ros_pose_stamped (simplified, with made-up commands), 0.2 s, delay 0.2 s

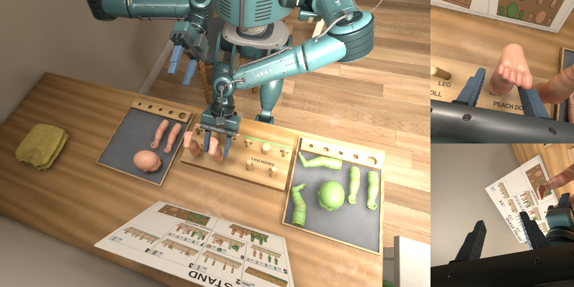R 471 -84 309, 95 -1 -31, -30 29 -91, 53. L 573 36 114, 60 0 -80, 0 -100 0, 52. Base. Camera 832 176 755, -39 -21 -90, -32 95 -8
right_pose: {position: {x: 0.4712, y: -0.0838, z: 0.3089}, orientation: {x: -0.479, y: 0.653, z: -0.352, w: 0.470}}
right_gripper: {position: 0.0531}
left_pose: {position: {x: 0.5731, y: 0.0356, z: 0.1139}, orientation: {x: 0.948, y: -0.002, z: 0.319, w: 0.001}}
left_gripper: {position: 0.0519}
base: {forward: 0.0000, left: 0.0000, turn_left: 0.000}

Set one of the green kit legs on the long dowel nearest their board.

right_pose: {position: {x: 0.4712, y: -0.0838, z: 0.3199}, orientation: {x: -0.479, y: 0.653, z: -0.351, w: 0.470}}
left_pose: {position: {x: 0.5639, y: 0.0360, z: 0.1263}, orientation: {x: 0.948, y: -0.002, z: 0.318, w: 0.001}}
left_gripper: {position: 0.0542}
